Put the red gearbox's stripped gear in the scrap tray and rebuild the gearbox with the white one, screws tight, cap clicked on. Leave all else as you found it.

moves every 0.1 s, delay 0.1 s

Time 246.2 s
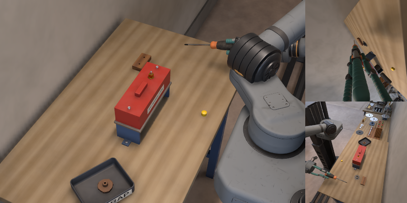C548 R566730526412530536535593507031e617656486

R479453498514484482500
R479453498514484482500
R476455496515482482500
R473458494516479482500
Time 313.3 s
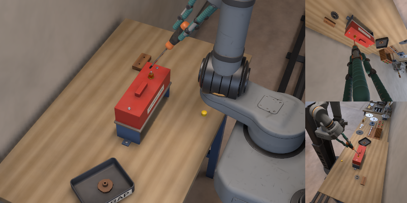C548 R522685487443582502567548444031e542601433

R538520528512492517500
R536523527512494516500
R533527525512496515500e559528549
R529533522513497513500
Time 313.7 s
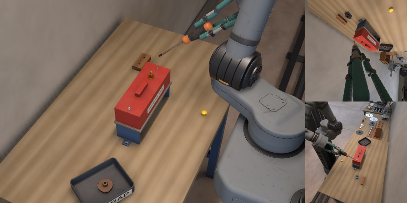C548 R539695499423563508556573461031e565606458

R524538519513499511500
R521542518512502510500
R520545516512503509500
R519546515512503509500
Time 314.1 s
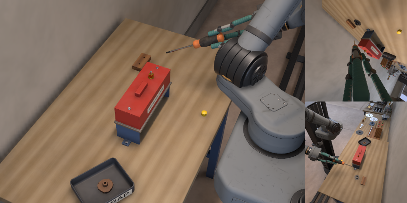C548 R551715509412543520538590478031e597630478

R518547515511503508500
R516548513510502507500
R515548510508502505500
R512546505505502503500
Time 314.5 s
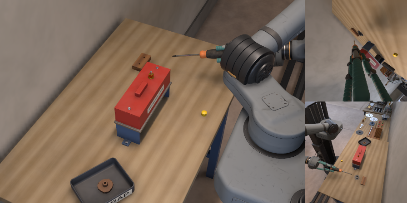C548 R558733514408528528527596490031e611652484

R508542500
R503531499
R501520499499499499510
R500511500499499499506
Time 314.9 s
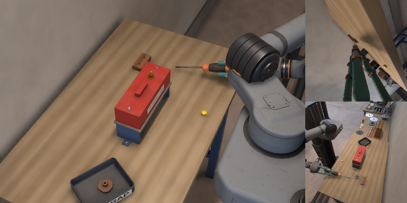C548 R561750514408525529524597493031e619673486

R500505500
R500503499
R501504499500500500500
R502506500
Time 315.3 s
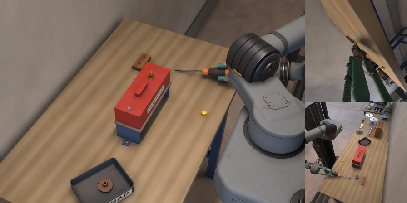C548 R561752514408526529525597492037e619675486

R502508500
R502508499
R501506499500500500511
hold
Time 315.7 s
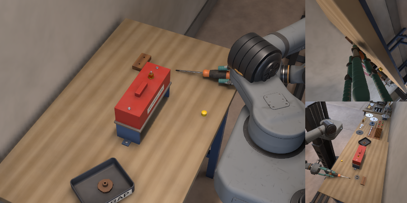C548 R562755514408526529524597493037e620678486

R500501500
hold
hold
hold
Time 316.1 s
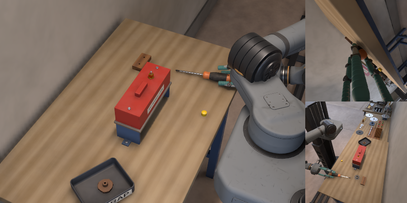C548 R562755514408526529524597493048e620679486

R508497498
R516494496
R524490493500500498500
R526487492499499495500
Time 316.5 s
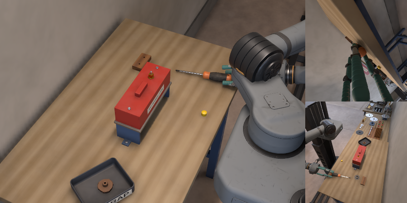C548 R566754513408526529525597493048e622678484

R517483494496498489500
R505481497493496482500
R494481500494492478500
R487483502497488476490
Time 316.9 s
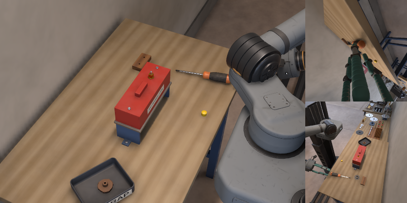C548 R572746510415547523545588487048e620660482

R476490504503482477500
R464497506509475479500
R454502509513469480500
R449504510516466481500
